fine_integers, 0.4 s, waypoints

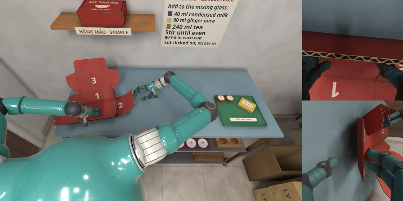R 462 -274 81, 5 79 -61, 3 61 79, 49, tips 0 -34 145, 12 32 147, -12 32 147. L 441 40 22, 43 -6 -90, 3 100 -6, 75, tips 0 46 146, 12 -45 146, -12 -45 147. Base. Camera -121 -193 833, 57 -16 -80, -24 -97 2
46181,-27384,8127,761,27970,13696,4911,0,-3388,14531,1151,3222,14673,-1151,3245,14674,44093,3989,2207,279,26947,-845,7465,0,4648,14568,1152,-4547,14643,-1151,-4507,14650,0,0,0

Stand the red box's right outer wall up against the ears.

46119,-27437,6754,749,28086,13431,4914,0,-3433,14533,1152,3253,14678,-1151,3276,14679,44092,3982,1092,264,27072,-1111,7423,0,4458,14570,1151,-4811,14752,-1152,-4514,14642,-11,17,2
